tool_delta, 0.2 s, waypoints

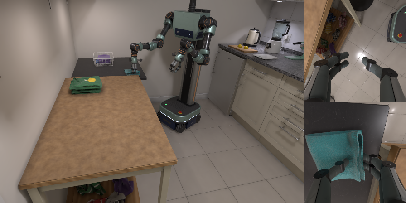R -155 631 1664, -6 100 -5, 32 -3 -95, 28, tips 0 -23 146, 12 22 147, -12 22 147. L 210 515 1421, -29 95 -8, 71 27 65, 31, tips 0 24 145, 12 -24 146, -12 -23 146. Base. Camera 632, 3 50 87, 100 -5 0

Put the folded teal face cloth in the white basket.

R500503500499501500499t500500500i500500500m500500500 L500500500500500500499t500500500i500500500m500500500 B500500500
